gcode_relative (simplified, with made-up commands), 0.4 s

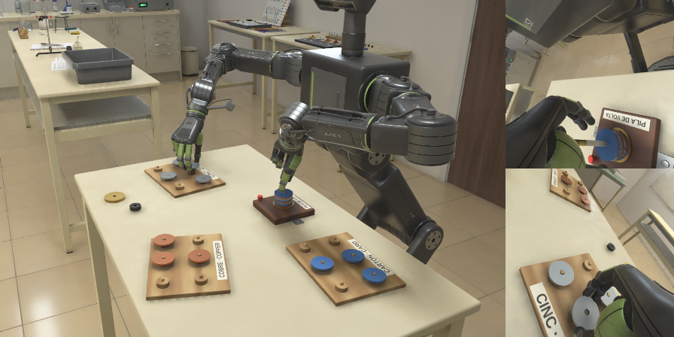R 436 -199 43, 3 1 -100, 77 64 3, 41, tips 15 18 124, 24 74 125, 6 74 125, -10 41 61, -21 40 55. L 302 116 85, 23 -15 -96, 65 76 4, 58, tips 15 -10 125, 23 -83 126, 7 -83 126, -10 -40 66, -22 -40 59. Base. Camera 907 1089 605, -43 -81 -39, -89 46 0

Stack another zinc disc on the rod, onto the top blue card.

T1 G91 G1 X-24.9 Y59.7 Z36.8 A0.0 B0.0 C0.0 S26.0
T1 M100 (ring) 0.0 1.0 -1.2
T2 G91 G1 X20.3 Y5.9 Z60.9 A-0.4 B1.3 C5.1 S51.1
T2 M100 (thumb) -0.1 -4.3 -0.5
T2 M100 (index) 0.0 1.1 -0.5
T2 M100 (middle) 0.0 2.1 -0.5
